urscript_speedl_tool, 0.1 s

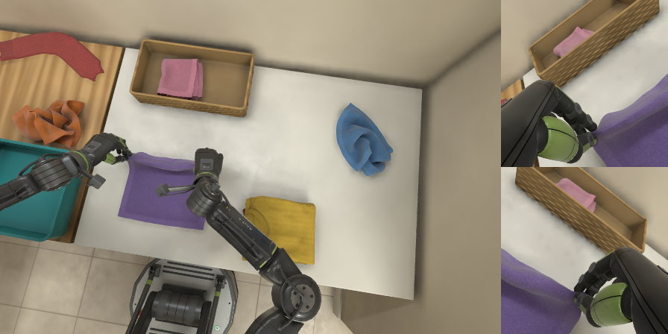R -145 821 162, -13 99 6, 3 -5 100, 0, tips 18 47 121, 22 59 125, 6 54 124, -13 50 122, -28 52 109. L -383 818 196, 18 98 -1, -33 5 -94, 0, tips 16 -36 124, 22 -52 126, 5 -49 124, -12 -47 122, -28 -49 109. Base. Camera 897, 0 98 19, 100 0 0

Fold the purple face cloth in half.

speedl(in_tool([0.018, -0.069, -0.063, -0.10, 0.00, -0.01]), a=5) # right
rq_move(255) # right
set_thumb([0.000, 0.000, 0.000]) # right
set_index([0.000, 0.000, 0.000]) # right
set_middle([0.000, 0.000, 0.000]) # right
set_ring([0.000, 0.000, 0.000]) # right
set_little([0.000, 0.000, 0.000]) # right
speedl(in_tool([0.022, 0.075, -0.062, 0.13, 0.01, 0.01]), a=5) # left
rq_move(255) # left
set_thumb([0.000, 0.000, 0.000]) # left
set_index([0.000, 0.000, 0.000]) # left
set_middle([0.000, 0.000, 0.000]) # left
set_ring([0.000, 0.000, 0.000]) # left
set_little([0.000, 0.000, 0.000]) # left
set_base([0.000, 0.000, 0.00])
